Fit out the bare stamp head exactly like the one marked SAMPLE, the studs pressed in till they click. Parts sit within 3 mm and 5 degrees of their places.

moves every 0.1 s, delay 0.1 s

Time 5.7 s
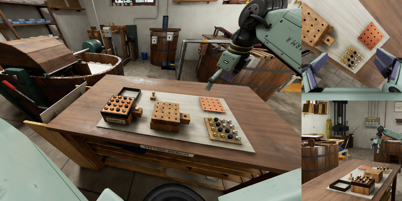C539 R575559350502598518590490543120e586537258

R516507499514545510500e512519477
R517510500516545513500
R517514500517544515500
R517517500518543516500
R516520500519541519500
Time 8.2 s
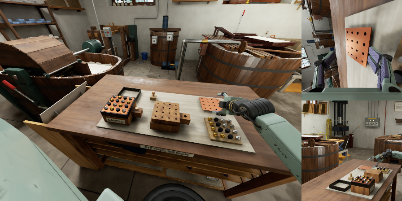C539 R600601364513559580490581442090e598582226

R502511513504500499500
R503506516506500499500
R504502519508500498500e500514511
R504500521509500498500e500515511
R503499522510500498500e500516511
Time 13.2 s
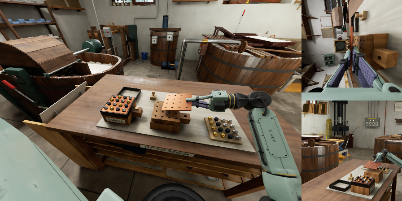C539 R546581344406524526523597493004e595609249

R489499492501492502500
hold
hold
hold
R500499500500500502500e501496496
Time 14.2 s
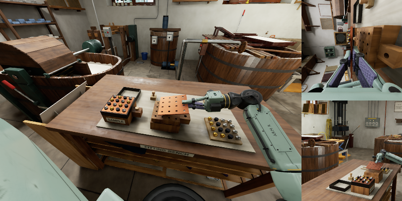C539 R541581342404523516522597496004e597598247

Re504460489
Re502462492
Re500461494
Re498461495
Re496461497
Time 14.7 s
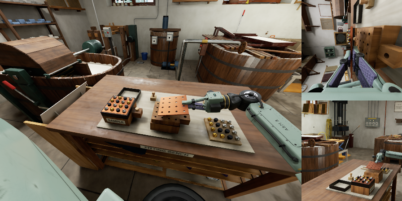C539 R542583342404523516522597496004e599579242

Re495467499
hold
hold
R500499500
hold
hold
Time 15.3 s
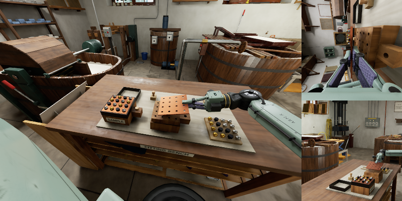C539 R541581342404523516523597496004e598563241

R500507499501500505500
R501516499502499509500
R502524500502499512500
R502526500502499512500
R501520500501499509500
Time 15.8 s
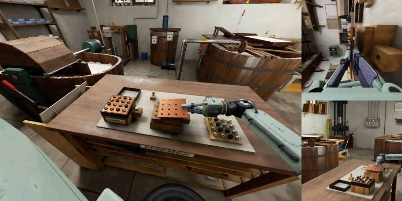C539 R542589342402511516511599498004e599573242

R500513500501499506500e501514502
R499506499501500504500e500505501
Re500503499
hold
R500499500500500500500
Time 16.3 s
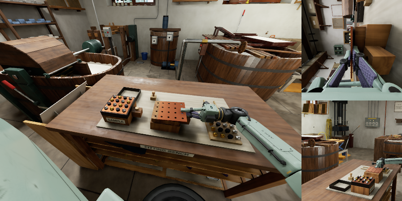C539 R542595342401504515504600499004e599581243

R500499500500500499520
hold
R500500500
hold
hold
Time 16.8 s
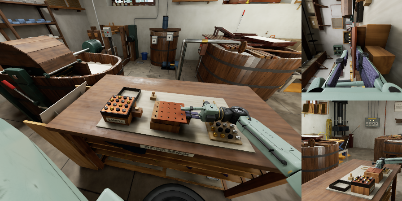C539 R542595342401505515505600499024e599581243

hold
R502500500
R509500498
R516500497
R520499496
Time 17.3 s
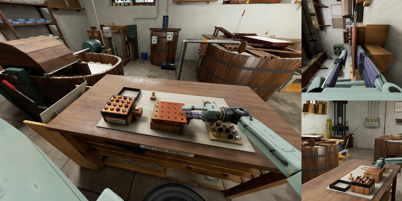C539 R545595341401505515505600499026e599581242

R519498496
R510494498500501500500
R498492500500502500500
R490494501
R487498502
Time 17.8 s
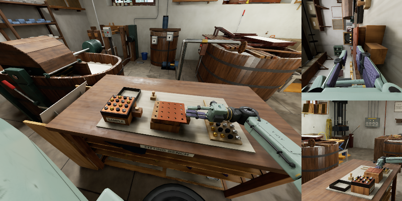C539 R549592340402505517505600499026e599580241

R486500503
R484500503
R483500503
R487500502
R493500501
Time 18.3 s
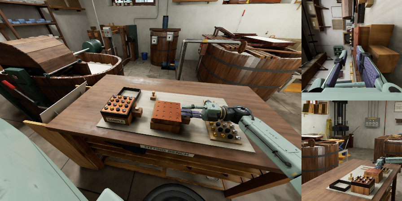C539 R542592341402505517505600499026e599580241

R497499501
R503495500500500499500
R508488499500500498500
R505480501499500493500
R497476505497500488500e497460505
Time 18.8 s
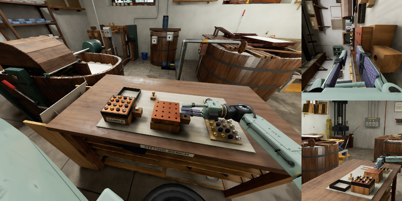C539 R543589341402507517507600499026e599578241

R485481513496500483500e494451512
R476490520496501480500e491451520
R468498527496500479500e487451529
R463501531496500478500e485458536
R460503533496501478500e485472541
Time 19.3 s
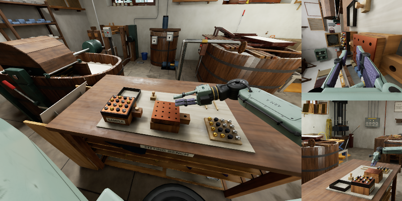C539 R532583351410541515540591493026e595555250

R459503534496501478500e484481544
R460503534496501477500e480483549
R461503533496501477500e475484552
R461504533496501477500e469485555
R462505533496501476500e463489558
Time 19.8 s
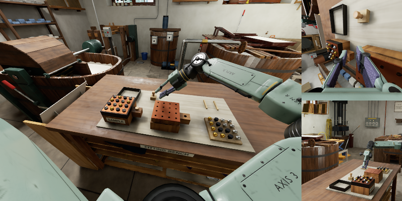C539 R510584369435575511574566487026e585543275

R461506534496501477500e458496560
R462508534496501479500e454504559
R463510534496501479500e448510559
R463512534496501478500e439514557
R462513534496501477500e428512552
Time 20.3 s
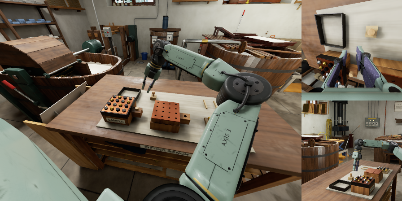C539 R489587387470595505594531482026e561543306

R464513532497501478500e422507541
R472510525498501483500
R482506516499500488500
R493504508
R499502503500500498500
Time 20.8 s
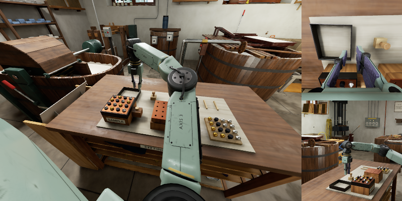C539 R474592399499600500598501482026e526546325

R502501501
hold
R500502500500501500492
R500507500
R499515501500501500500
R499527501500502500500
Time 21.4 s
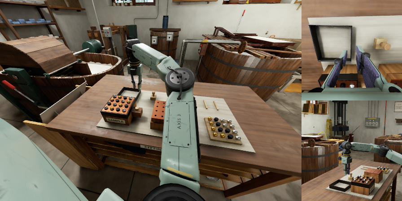C539 R474593399500600500598500480023e524547326

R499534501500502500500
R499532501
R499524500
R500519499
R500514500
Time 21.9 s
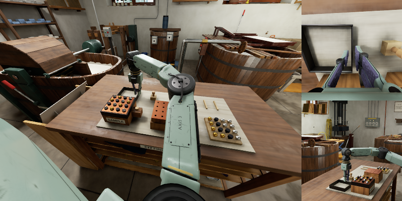C539 R474608400500600500598500478018e527553327

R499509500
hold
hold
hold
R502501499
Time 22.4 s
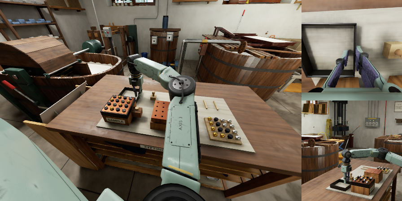C539 R474612400501600500598499478019e528555328

R506501498
R506501499
hold
hold
R502500499
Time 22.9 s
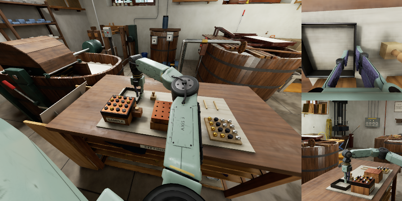C539 R477612400501600500598499478019e530554327

R506500499
R507500499
hold
hold
hold
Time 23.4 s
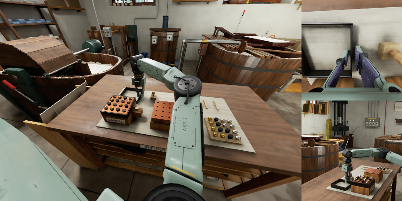C539 R479612399500600500598500478018e532554326

R500500500500501500482
hold
R500500500500500500500
hold
hold
hold
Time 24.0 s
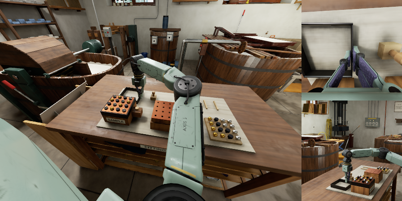C539 R479612399500600500598500478004e532554326

hold
hold
R500496500
R500489500
R500476500500500501500
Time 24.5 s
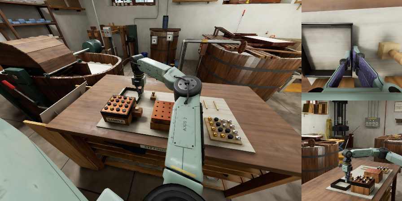C539 R479611399500600500598500478004e532554326

R499463500501500503500
R499453500502500504500
R501453499
R506460497501500503500
R515472492
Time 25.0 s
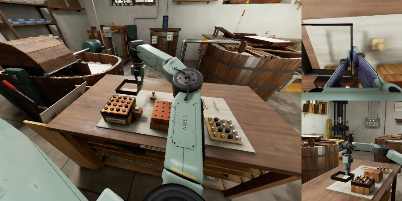C539 R479591399498600501598502478004e530547324

R526483486500500502500
R536489480
R542494476500499502500e546497479
R543495474e547504478
R541496472
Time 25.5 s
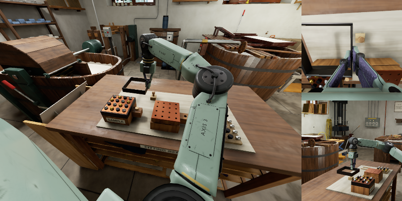C539 R496585389497600501598503479004e545542316

R540496470500499501500
R537497467
R535498464
R532499462499499502500
R529499461
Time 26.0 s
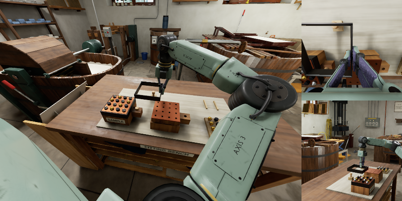C539 R516584372497600502598503481004e567541300

R528500460
R528500458
R528500458499499501500
R527500460
R523500466
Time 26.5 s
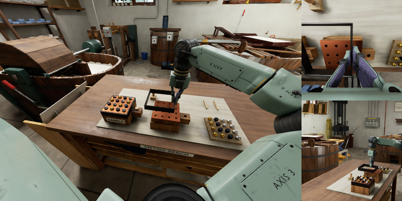C539 R532585351497600501598503483004e582541279

R515500477500500502500
R509499487
R503499495
hold
hold
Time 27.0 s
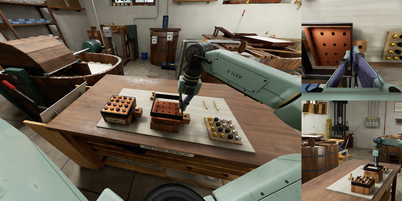C539 R538586342497600501598503483004e587543267

R500498500
R500499500
R499501499500500501500
R499504499499499501500
R499507500
R500509500
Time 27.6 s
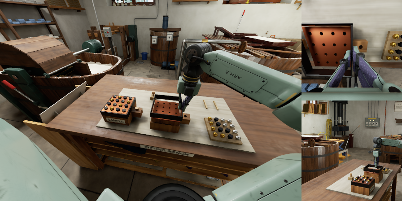C539 R538587342497600500599502483004e587543267

R500509500
R500507499
hold
hold
hold
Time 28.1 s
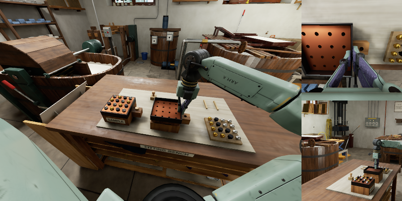C539 R538592342497600500599502483004e588545267

hold
R499500500500500500530
hold
hold
hold
R501500500
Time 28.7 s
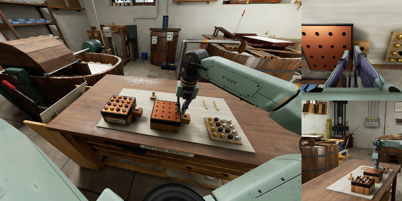C539 R538592342498600500599502483017e588545268

hold
hold
hold
R500499500
R500491501
R498483502500501500500
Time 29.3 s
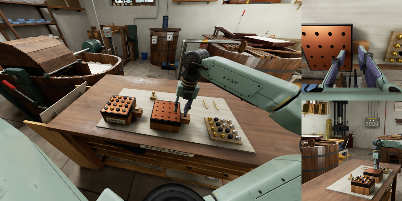C539 R538591342497600500599502483036e588545268

R494485509500505500500
R488491519500510500500e491495520
R481496532500517500500e488504537
R475500541500523499500e481502545
R471502546500526499500
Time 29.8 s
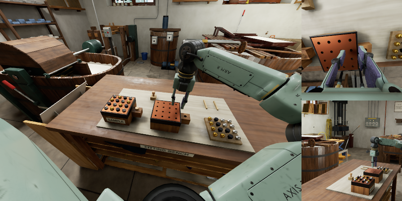C539 R533586350497600500595503469036e584543276

R471501547500526499500e470498546
R471501546500526499500e469506547
R471504546500527499500e466505543
R471505547501526499500e462501539
R472505546501524499500
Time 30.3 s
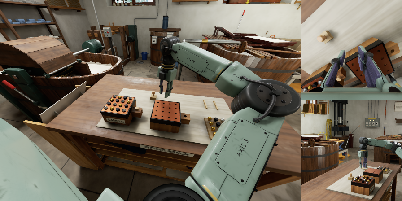C539 R517587374499600499570500428036e567543301

R473507544501525499500
R477510538501524499500
R484519527501516499500
R490527516
R497528507
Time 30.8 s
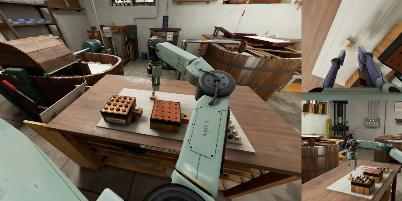C539 R504592394500600499536499407036e547546317

R500521503501501500500
R500511500
R500504500501500500500
hold
hold
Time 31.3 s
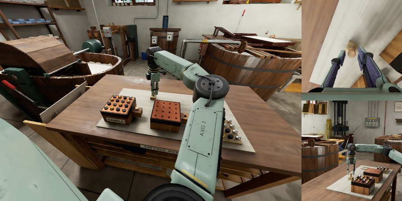C539 R503601396500600500534500406036e548550319

R500500500500500500464
hold
hold
hold
hold
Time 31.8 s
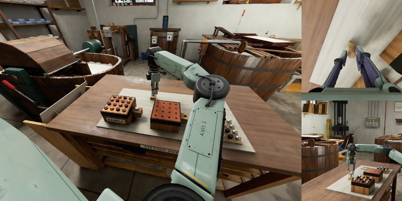C539 R503601396500600500534500406022e548550319

hold
hold
hold
R499498500
R500490500
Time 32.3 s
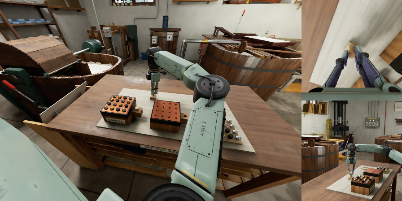C539 R503601396500600500534500406019e548550319

R500479500
R500464500
R501454498
R506454492
R511462485
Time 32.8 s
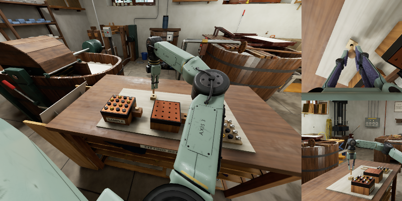C539 R503587396500600500534500406019e544544318

R520475473
R528488463
R532497459e544495466
R532500458e544507469
R532501458e541510468
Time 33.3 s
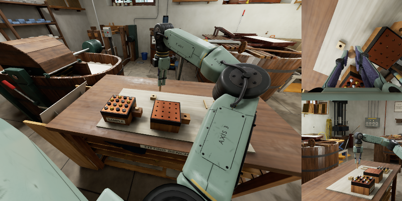C539 R515575381501600501534501406019e558537305

R532502458
R531501457
R531501458
R532501458
R531502458
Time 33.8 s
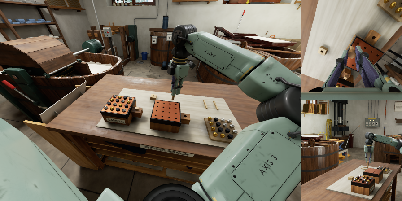C539 R532575359501600501534501406019e578539284

R528505462
R522509470e518513468
R514515481
R507518492
R502513498
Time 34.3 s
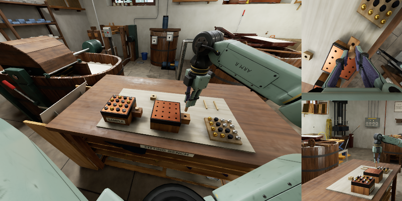C539 R545579341500600501534500406019e588543266

hold
R500501500
hold
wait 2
R500504500
R500510501
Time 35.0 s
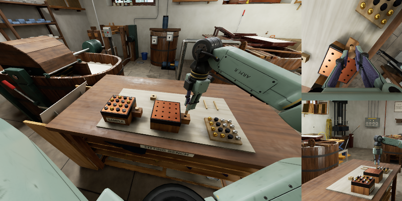C539 R546583341500600500534500406019e589545265

R500513501
R500514500
R500518500
R500521500
R500522500
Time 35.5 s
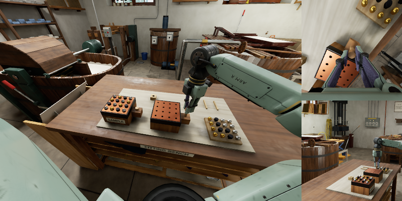C539 R546589341501600500534500406019e590548265

R500519500
R500514500
R500509500
R500504500
hold
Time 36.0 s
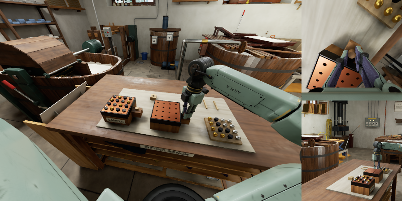C539 R546598341500600500534500406019e592552265

hold
R500500500500500500512
hold
hold
hold
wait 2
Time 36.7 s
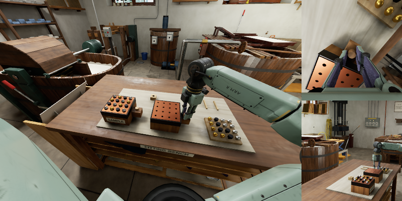C539 R546599341500600500534500406028e592552265

R500498500
R500490500
R500479500
R501466500
R504460498e495486499
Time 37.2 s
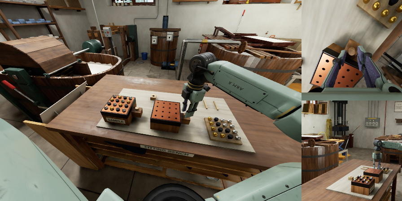C539 R546592341500600500534500406032e591550265

R514468493500498500500
R526482488500496500500
R538494482500495501500
R546499478500494500500
R548503477500494500500e505503461
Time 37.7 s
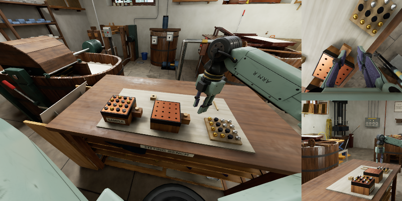C539 R559581335500600500540501408032e592547258

R549505477499494500500e502500463
R547508477499494499500e503506467
R547512477500494499500e500502467
R547514477500494500500e499503469
R547516477500494500500
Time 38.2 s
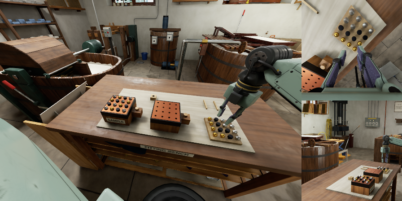C539 R584585323500600500550500413032e594550239

R542520480500493499500e500510477
R537525483500494499500e497503479
R525533488e500509485
R513540494e503516490
R504535498e503515494
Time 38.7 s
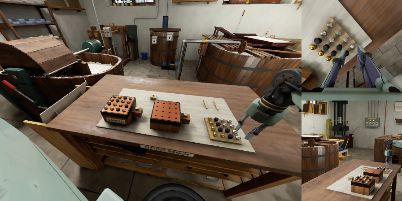C539 R603599314500600500558500418032e594555227

R500523500e502511497
R499511500
hold
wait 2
R500500500500500500468
hold
